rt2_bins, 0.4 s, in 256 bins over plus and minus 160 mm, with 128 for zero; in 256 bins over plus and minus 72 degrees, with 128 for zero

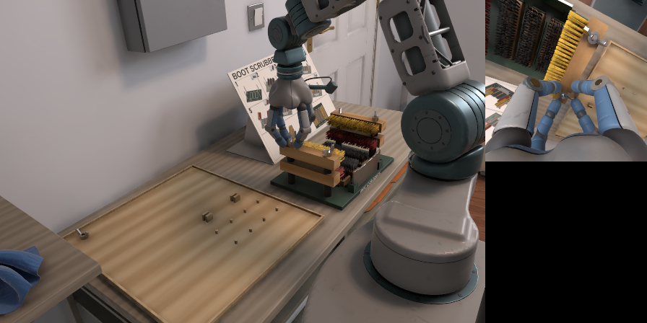R 456 -273 149, 0 0 -100, 40 92 0, 31, tips 0 -24 158, 26 0 158, 0 26 158, -27 0 157. Base. Camera -45 499 584, 58 -67 -47, -78 -62 -8

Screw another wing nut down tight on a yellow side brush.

0 131 126 128 128 128 113 230 128 130 127 125 128 127 128 125 127 131 128 128 128 128 128
